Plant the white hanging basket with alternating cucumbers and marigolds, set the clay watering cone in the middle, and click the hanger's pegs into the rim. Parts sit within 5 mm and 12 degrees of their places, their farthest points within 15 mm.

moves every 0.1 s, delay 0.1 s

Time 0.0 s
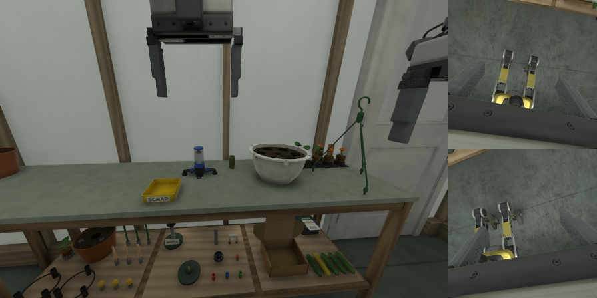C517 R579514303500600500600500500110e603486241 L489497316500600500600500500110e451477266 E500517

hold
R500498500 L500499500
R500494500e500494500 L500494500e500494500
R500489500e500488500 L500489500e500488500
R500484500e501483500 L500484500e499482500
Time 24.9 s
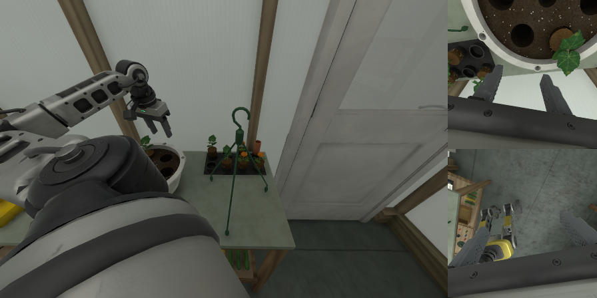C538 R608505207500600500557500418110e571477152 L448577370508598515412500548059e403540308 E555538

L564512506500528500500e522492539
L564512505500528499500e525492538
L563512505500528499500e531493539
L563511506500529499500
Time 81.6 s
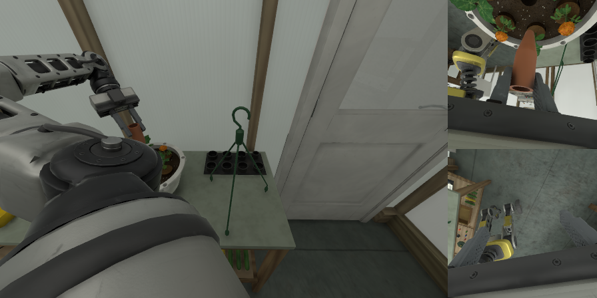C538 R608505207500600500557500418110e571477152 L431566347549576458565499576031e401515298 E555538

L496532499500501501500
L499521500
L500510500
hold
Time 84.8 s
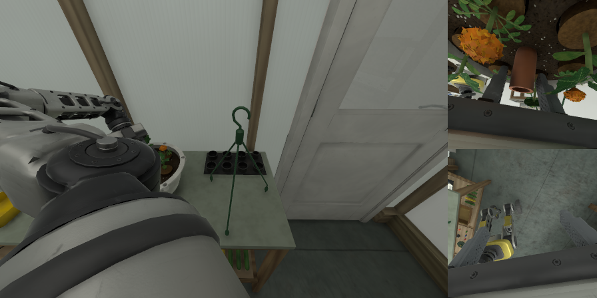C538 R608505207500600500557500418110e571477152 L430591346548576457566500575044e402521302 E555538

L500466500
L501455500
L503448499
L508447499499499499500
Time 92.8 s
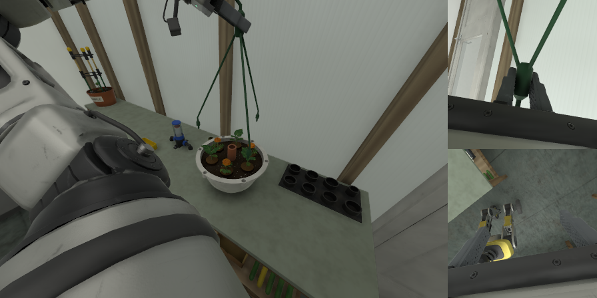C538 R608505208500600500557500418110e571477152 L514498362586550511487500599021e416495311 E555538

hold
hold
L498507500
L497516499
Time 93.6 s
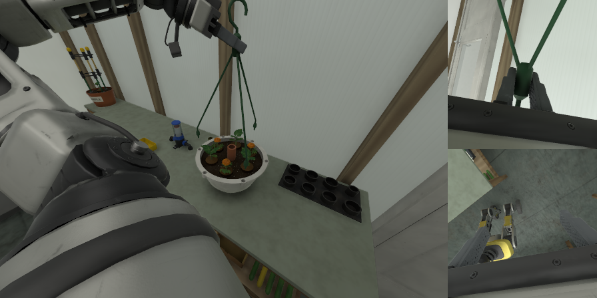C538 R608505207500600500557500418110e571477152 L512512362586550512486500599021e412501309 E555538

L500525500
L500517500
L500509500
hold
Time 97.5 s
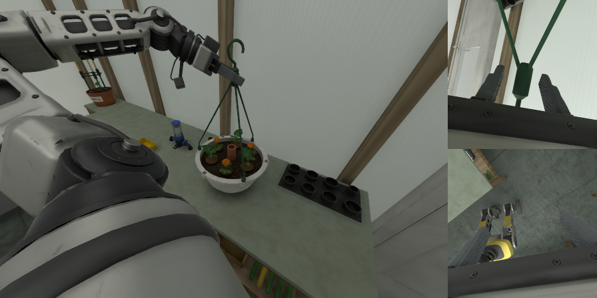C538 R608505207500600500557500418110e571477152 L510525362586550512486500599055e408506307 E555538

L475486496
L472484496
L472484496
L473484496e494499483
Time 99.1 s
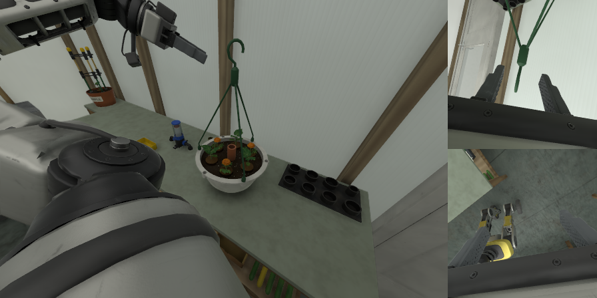C538 R608505207500600500557500418110e571477152 L488513359586550512486500599055e403507295 E555538

hold
hold
hold
hold
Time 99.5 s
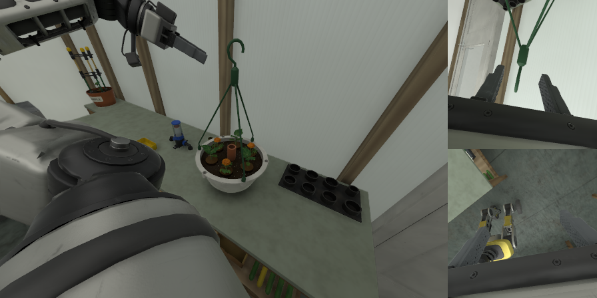C538 R608505207500600500557500418110e571477152 L488513359586550512486500599055e403507295 E555538

done
